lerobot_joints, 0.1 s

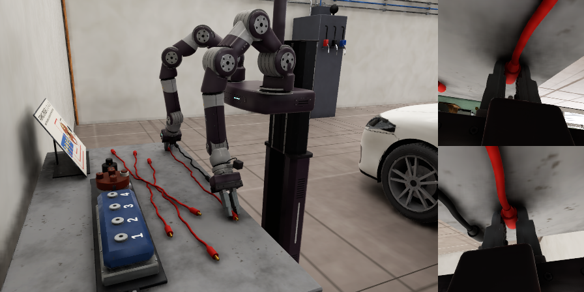R joints 16 56 56 77 -119 39 14, 317 -390 19, 3 -58 -82, 100 4 1, 16. L joints 9 46 75 64 -106 37 11, 293 355 18, -1 58 -81, -100 -3 -1, 17. Torso joints 874. Base. Camera 686 1167 510, -37 -88 -29, -92 38 2
{"right_j1.pos": 16.1, "right_j2.pos": 56.2, "right_j3.pos": 55.6, "right_j4.pos": 76.8, "right_j5.pos": -119.1, "right_j6.pos": 38.9, "right_j7.pos": 13.8, "right_grip.pos": 17, "left_j1.pos": 9.0, "left_j2.pos": 46.4, "left_j3.pos": 75.3, "left_j4.pos": 64.5, "left_j5.pos": -106.3, "left_j6.pos": 36.8, "left_j7.pos": 11.1, "left_grip.pos": 18, "t1.pos": 873.8, "forward.pos": 0.0, "left.pos": 0.0, "turn_left.pos": 0.0}

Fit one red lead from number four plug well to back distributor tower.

{"right_j1.pos": 16.3, "right_j2.pos": 55.2, "right_j3.pos": 55.8, "right_j4.pos": 77.4, "right_j5.pos": -119.4, "right_j6.pos": 38.4, "right_j7.pos": 14.1, "right_grip.pos": 0, "left_j1.pos": 9.3, "left_j2.pos": 45.1, "left_j3.pos": 75.8, "left_j4.pos": 65.0, "left_j5.pos": -106.7, "left_j6.pos": 36.2, "left_j7.pos": 11.6, "left_grip.pos": 0, "t1.pos": 874.1, "forward.pos": 0.0, "left.pos": 0.1, "turn_left.pos": 0.0}
